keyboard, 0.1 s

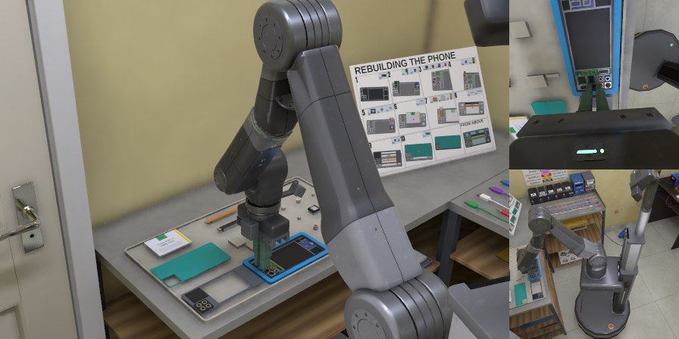R 25 835 1124, 0 100 0, 64 0 -77, 6. Base. Camera 866, 1 48 88, 100 -1 0

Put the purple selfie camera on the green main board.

> a1 f2 w1
